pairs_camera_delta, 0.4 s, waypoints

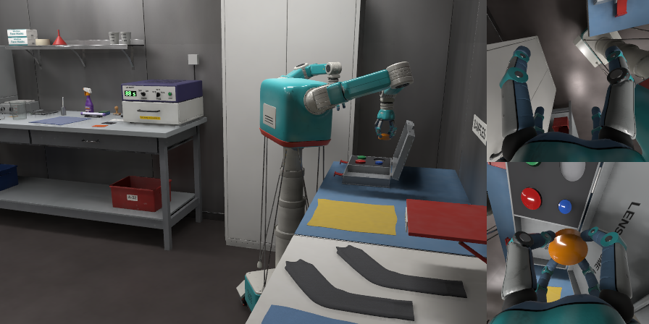R 686 -132 2201, 0 97 25, 63 19 -75, 52, tips 0 -33 122, 34 0 122, 0 33 122, -32 0 122. L 499 -309 2545, 1 97 26, 27 24 -93, 126, tips 0 73 123, 73 0 123, 0 -73 123, -73 0 123. Base. Camera 628, -1 -97 -25

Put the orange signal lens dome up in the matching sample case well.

R: position x=+19 y=+73 z=+118 rotation rx=+0.6 ry=+1.3 rz=+0.2 grip=-14 thumb thumb_x=+0 thumb_y=+10 thumb_z=-3 index index_x=-16 index_y=+0 index_z=-5 middle middle_x=+0 middle_y=-15 middle_z=-5 ring ring_x=+14 ring_y=+0 ring_z=-5 | L: position x=+0 y=+0 z=+0
